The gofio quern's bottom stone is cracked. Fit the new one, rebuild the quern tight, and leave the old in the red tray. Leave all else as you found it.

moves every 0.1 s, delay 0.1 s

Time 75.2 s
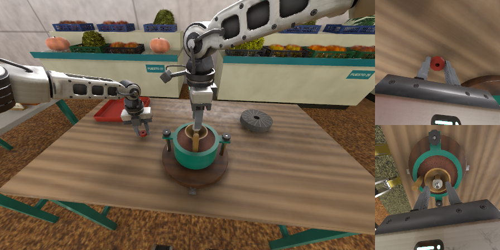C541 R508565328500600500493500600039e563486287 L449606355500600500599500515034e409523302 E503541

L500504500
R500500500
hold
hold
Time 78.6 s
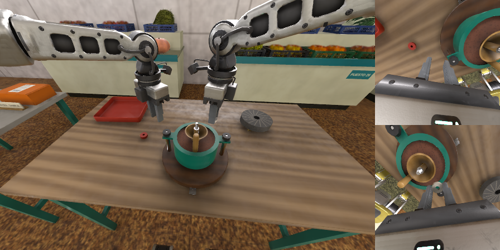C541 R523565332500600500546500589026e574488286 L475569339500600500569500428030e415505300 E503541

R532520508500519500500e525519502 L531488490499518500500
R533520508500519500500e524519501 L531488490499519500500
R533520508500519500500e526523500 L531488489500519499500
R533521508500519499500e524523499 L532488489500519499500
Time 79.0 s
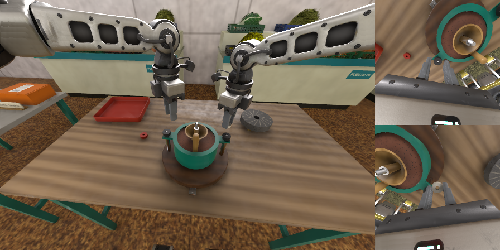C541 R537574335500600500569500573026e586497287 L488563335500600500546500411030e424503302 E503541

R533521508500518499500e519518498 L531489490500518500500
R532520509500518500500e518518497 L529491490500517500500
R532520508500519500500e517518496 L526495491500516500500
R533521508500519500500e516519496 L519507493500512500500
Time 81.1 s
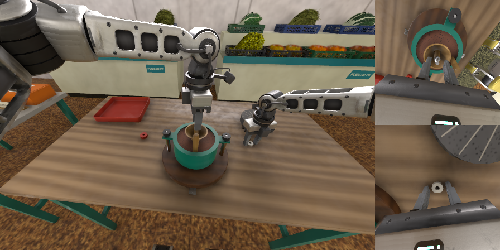C541 R571609343500600500599500514040e603524286 L508567328500600500507500400030e439505306 E503541

R500481499500507500500 L500516500
R499472498500510500500 L500515499
R499466495500513500500 L500511500
R500462491500515500500 L500506500
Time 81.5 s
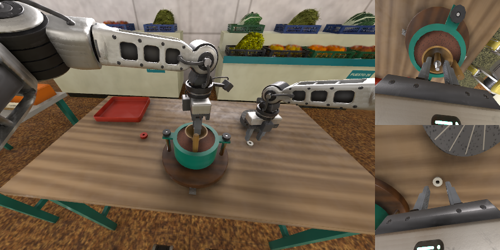C541 R570599342500600500600500502040e604520284 L508573328500600500507500400030e439508307 E503541

R499462489499515500500 L500502500500500500470
R499464490499514500500
R499471492500511500500
R500480494500508500500e501488494
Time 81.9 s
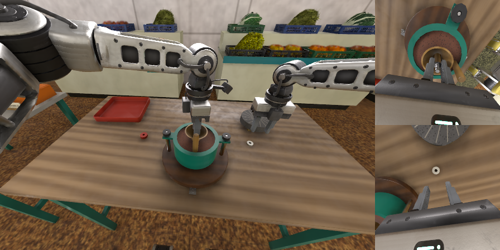C541 R570583338500600500598500480040e607513279 L508574328500600500507500400016e439509307 E503541

R500489497499505500500
hold
R500500500500500500500
hold
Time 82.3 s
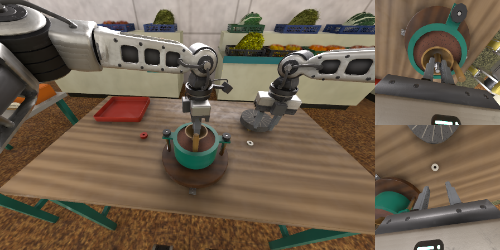C541 R570579337500600500597500474040e607509277 L508574328500600500507500400016e439509307 E503541

hold
R497499500500500500540 L500492500500503500500
R495498499500500500540 L500482500500508500500
R493498499500500500533 L500471500500513500500
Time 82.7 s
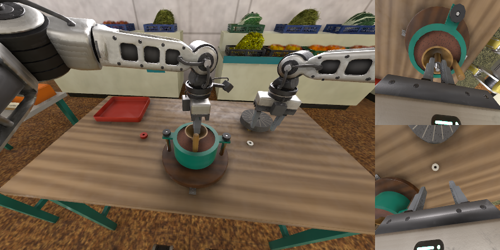C541 R569579337500600500597500475072e607509277 L508572328500600500504500400016e439508307 E503541

R493498499 L500463500500516500500
R493498499 L500459500500517500500
R492497499 L500460500500518500500e502483493
R488497498500501500500 L498465501500518500500
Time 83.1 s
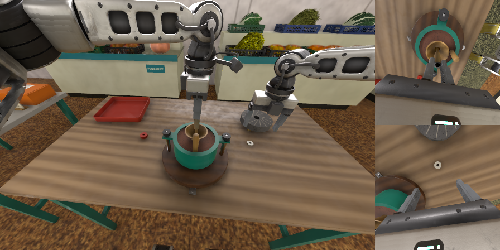C541 R566578336500600500597500474090e606509278 L508556328500600500480500402016e439503305 E503541

R484496497 L496473504500517500500
R482495497500501500500 L492491510500516500500
R481495498 L488507515500516500500
R480495497500501500500 L483519520500517500500
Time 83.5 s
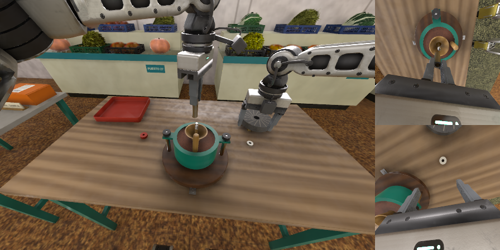C541 R559576335500600500596500473090e604507280 L505548331500600500455500411016e439500304 E503541

R479494497 L480525523500518500500
R478494497500501500500 L480528523500518500500
R477494496 L480529523501518500500
R475493496500501500500 L480529523501518500500
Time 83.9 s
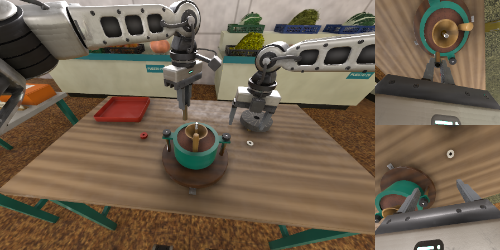C541 R550574334500600500596500472090e600505283 L497559341500600499433500426016e434507306 E503541

R474493496 L479528523500518500500
R474493496500502500500 L480528524500519500500
R473492496e482491507 L480528524500519500500
R471491496500501501500e481491507 L480528523500518500500
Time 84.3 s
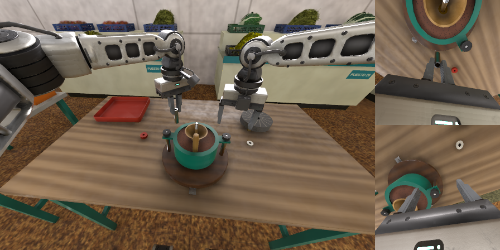C541 R539571332501600500595499470090e593503286 L488571351500600499415500447016e430516308 E503541

R470492496500501501500e480493507 L480528523501518500500
R470492496500502500500 L480528524501519500500
R469491495 L480528523500518500500
R468491495500501500500 L483529519500515500500
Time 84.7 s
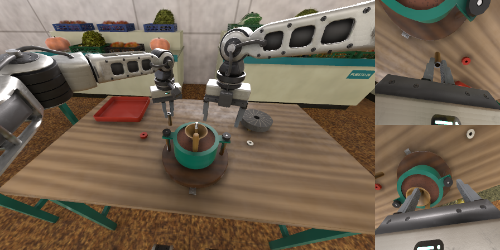C541 R526567331501600500595500468090e584499289 L479583361500600500404500472016e429523309 E503541

R469492495500501501500 L488530514501511500500
R472496496500501501500 L494525508501507500500
R475499496500501500500 L499517502
R481505497500501500500 L501509500
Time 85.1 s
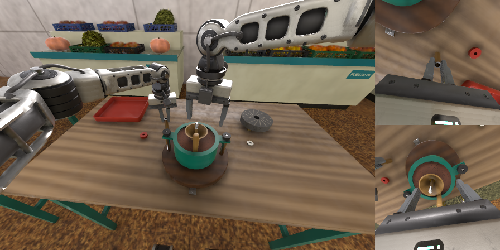C541 R513564329500600500594500466090e575497292 L475595367500600500401500486016e431530310 E503541

R487510498500501500500
R493513499 L500501500
R498513500
R500508500
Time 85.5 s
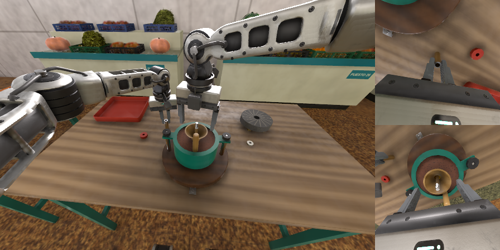C541 R508568328500600500594500465090e570498294 L475597367500600500401500486016e431532310 E503541

R500503500
R500501500
hold
hold
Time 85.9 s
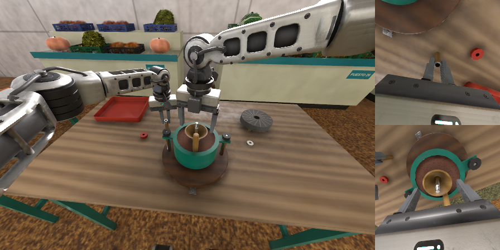C541 R508570328500600500594500465090e570499294 L475597367500600500401500486016e431532310 E503541

hold
L500500500500500500513
hold
L500500500
hold
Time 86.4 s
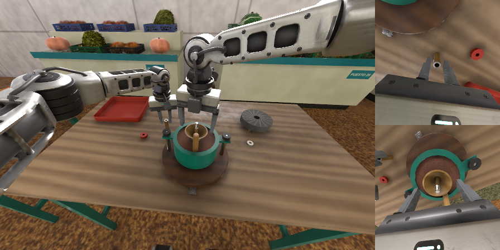C541 R508570328500600500594500465090e570499294 L475597366500600500401500486029e431532310 E503541

R500504500 L500496500499501500500
R500510500 L500489500500503500500
R500514500 L499482499500505500500
R500514500 L497476498500507500500
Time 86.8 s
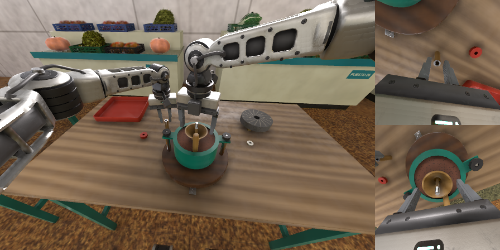C541 R508573328500600500594500465090e570500295 L475593366500600500401500489029e431531310 E503541

R500511500 L491477493500509500500
R500506500 L482483486500509500500e474485492
R499502500500500500460 L472488480500510500500e464487488
R499500500500500500460 L465488475500512500500
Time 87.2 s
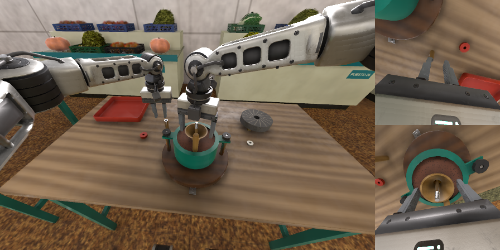C541 R508576328500600500594500465090e569502296 L469585362500600500400500502029e424525308 E503541

R500500500500500500460 L464488474499513500500
R500500500500500500490 L467490476499512500500
R500500500500500500490 L474492481500509500500
R500500500500500500490 L482494486500506500500
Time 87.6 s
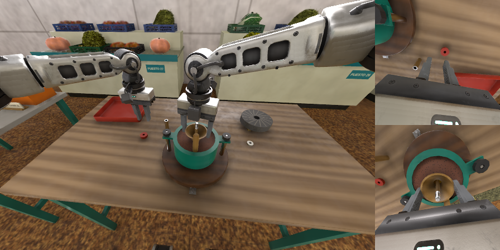C541 R508577328500600500594500465074e569502296 L454580352500600500402500520029e406522300 E503541

L490497492499504500500
L496499497
hold
hold
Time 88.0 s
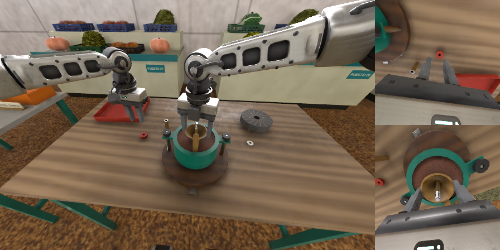C541 R508577328500600500594500465074e569502296 L450579349500600500403501525029e401522296 E503541

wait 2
R500492500500502500500 L506498497500504500511
R500482500500505500500 L512495493500508500500
R500469500500508500500 L519491489500513500500
R500459500500510500500 L523489487500516500500
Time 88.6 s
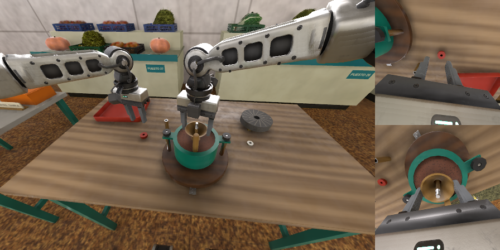C541 R508573328500600500593500462074e569500295 L453578347500600500405500530040e402521297 E503541

R500453500500511500500 L524488486500517500500
R501454500500512500500e498479488 L524489486500517500500
R505465500500511500500e500482489 L524489486500517500500
R511479500500510500500 L525489486500517500500
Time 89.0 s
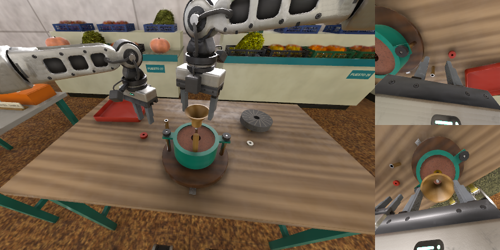C541 R508554328500600500585500447074e569492290 L463573341500600500415500553040e405519299 E503541

R522496501500510500500 L525489486500517500500
R532510502499510500500 L525489487500517500500
R540519503499511500500 L524491487500516500500
R545523503500513500500 L521495488500514500500
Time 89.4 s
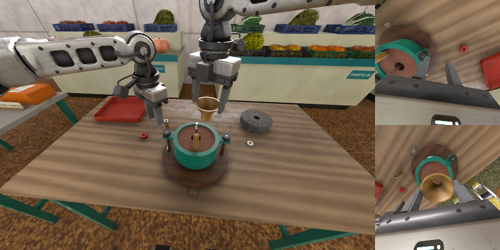C541 R515550328500600500577500436074e576490287 L473569336500600500429500571040e410517301 E503541

R547525503500513500500 L516503490500511500500
R547525503500513500500 L511511493500508500500
R547524503500513499500 L506514497500504500500e503503502
R547523502500514499500 L502513499e501502501
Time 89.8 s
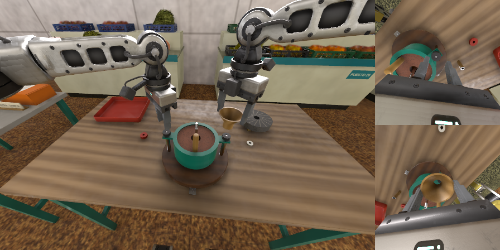C541 R537561330499600500562500421074e591495283 L481569331500600500445500584040e414517303 E503541

R547524502500514500500 L500508500
R547524503500513500500 L500504500
R546524503500513500500e526521487
R546524503500513499500e526527487
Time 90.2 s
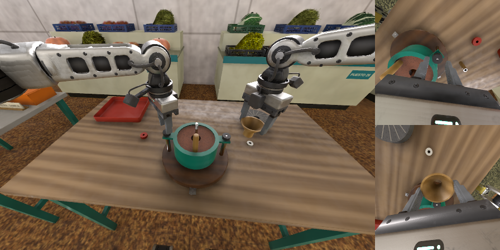C541 R557572331499600500544500410074e603501277 L482573331500600500446500584040e415518304 E503541

R547524503500513499500e524526486
R547523503500513500500e520522486
R546524503500513500500e518523486
R543525503500512499500e514522489
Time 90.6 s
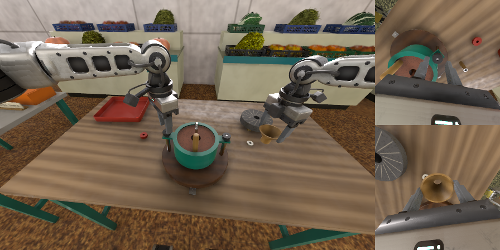C541 R578582332499600500526500403074e613511271 L482573331500600500446500584040e415518304 E503541

R531528502500509499500e508515494
R518529501501505500500
R508525501
R503518500500501500500
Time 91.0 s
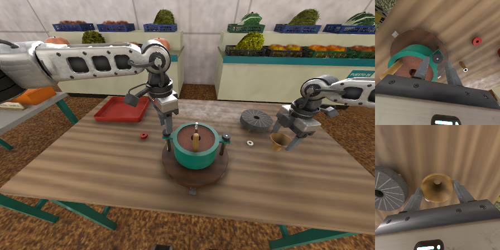C541 R591593332500600500513500401074e617519268 L482573331500600500446500584040e415517304 E503541

R500510500 L500500500500501500500
hold
hold
hold
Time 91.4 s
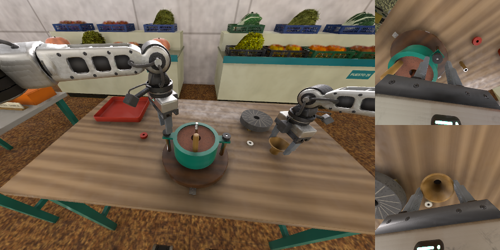C541 R592599332500600500511500401074e617521269 L482573331500600500447500585040e415518304 E503541

R499501500500500500516
hold
hold
hold
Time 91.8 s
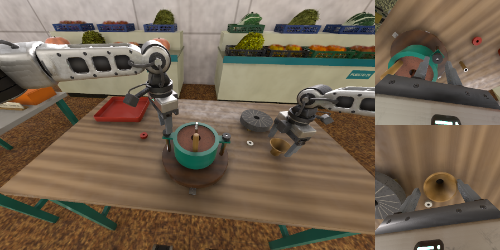C541 R592599332500600500511500401090e617521269 L482573331500600500447500585040e415518304 E503541

R500495500
R500487500500502500500
R497479500500503500500
R492474499500504500500
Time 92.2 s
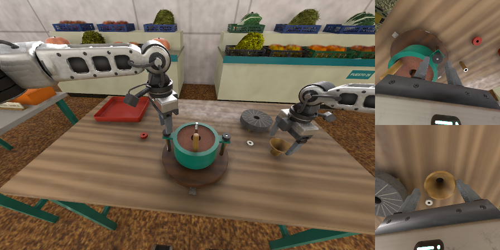C541 R592596332500600500509500400090e617520268 L482573331500600500447500585040e415518304 E503541

R481474498500505500500
R467477496500507500500
R456480494500507500460
R451480494500507500460e486484513
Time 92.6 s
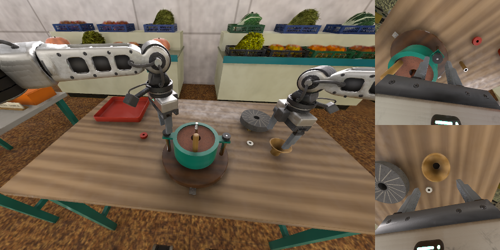C541 R584586331500600500502500400090e616516269 L482573331500600500447500585040e415518304 E503541

R450479494500508500460e482481515
R450478494500508500489
R450479494499508500500
R450479494499508501500
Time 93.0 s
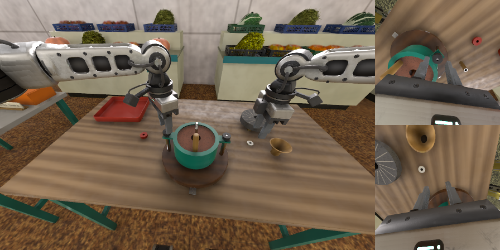C541 R560576329501600500489500401040e609508275 L482573331500600500447500585040e415518304 E503541

R452480494500507501500
R455481494500507500500
R463489495500506500500
R474502497500504501500
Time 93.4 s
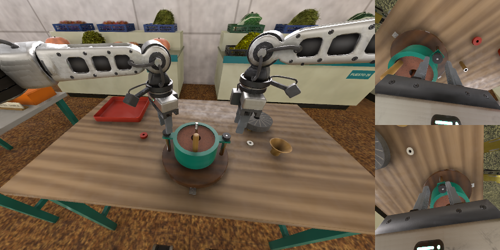C541 R539568326501600500479500402040e597502283 L482573331500600500447500585040e415518304 E503541

R485511498500502501500
R494515499
R498512500
R500507500
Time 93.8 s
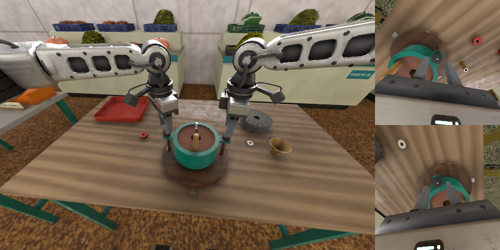C541 R534572325500600500476500403040e592502286 L482573331500600500447500585040e415518304 E503541

hold
hold
hold
hold
R500507501e498499501 L500507500
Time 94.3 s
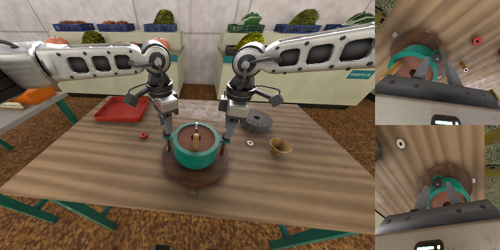C541 R534573325500600500476500403040e592503286 L482573331500600500447500585040e415518304 E503541

R500514501 L500514500
R500516500 L499516500
R500514499 L500513500
R500509499 L500509500
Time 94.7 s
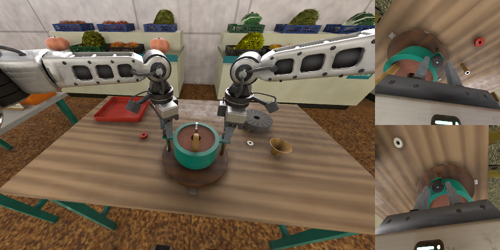C541 R533579326500600500476500403040e592504287 L482578331500600500447500585040e415520304 E503541

L500504500
R500501500
R500500500500500500460 L500500500500500500460
hold
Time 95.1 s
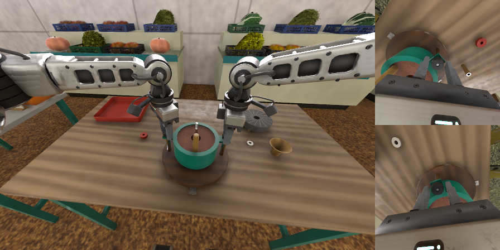C541 R533580325500600500476500403039e592505288 L482580331500600500447500585040e415521304 E503541

hold
hold
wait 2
R500500500500477500500 L500500500500477500500
R500500500500455500500 L500500500500454500500
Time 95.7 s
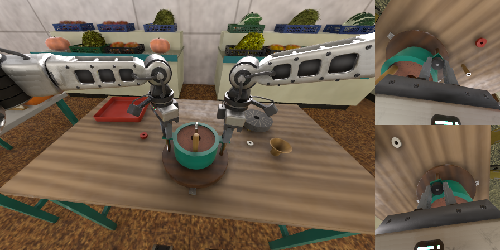C541 R533580325500600500480500402028e592505288 L482580331500600500444500583028e415521304 E503541

R500500500500446500500 L500500500500445500500e500494499
R500500500500445500500 L500500500500445500500
R500500500500445500500 L500500500500445500500
R500500501500445500500 L500500500500445500500
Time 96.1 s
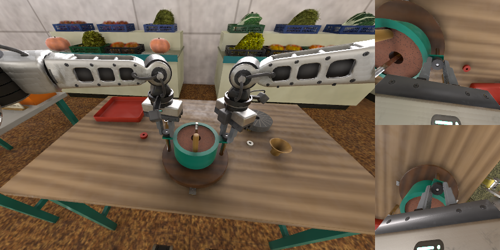C541 R533580325500600500556500417028e593508289 L482580331500600500401500516028e415519304 E503541

R500500501500445500500e502505501 L500500500500445500500e501494499
R500500501500445500500 L500500500500445500500
R500500501500446500500 L500500500500446500500
R500500501500446500500 L500500500500446500500
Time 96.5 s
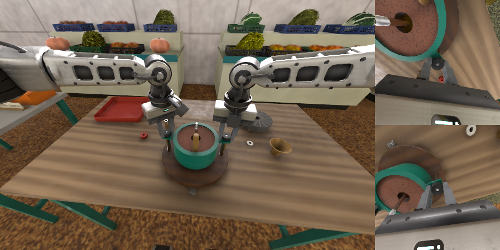C541 R534580325500600500599500485028e594512289 L482580331500600500421500439028e415517304 E503541

R500500501500445500500 L500500500500445500500e502493499
R500500501500445500500e501503500 L500500500500445500500
R500500501500445500500 L500500500500445500500
R500500501500445500500 L500500500500445500500
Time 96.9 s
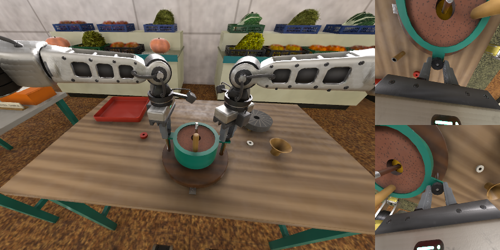C541 R534580325500600500578500562028e595514289 L482580331500600500491500400028e416515303 E503541

R500500501500445500500 L500500500500445500500
R499500501500445500500 L500500500500445500500e502492499
R499500501500445500500 L500500500500445500500
R499500500500445500500 L500500500500445500500
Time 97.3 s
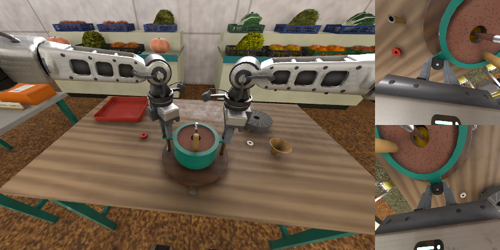C541 R534580325500600500508500600028e595517290 L482580331500600500567500426028e416513303 E503541

R499500500500445500500e500501500 L500500500500445500500
R499500500500445500500 L500500500500445500500
R499500500500445500500 L500500500500445500500e504490498
R500500500500446500500 L500500500500445500500
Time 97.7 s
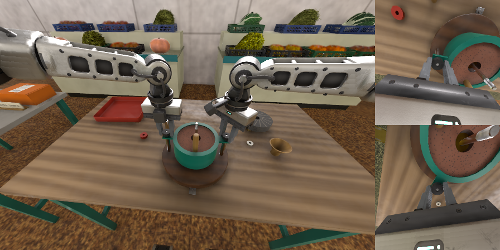C541 R534580326500600500432500573028e596518290 L482580331500600500600500499028e417510302 E503541

R500500500500446500500 L500500500500445500500
R500500500500445500500 L500500500500445500500
R500500500500445500500 L500500500500445500500
R500500500500445500500e500501500 L500500500500445500500e505489497
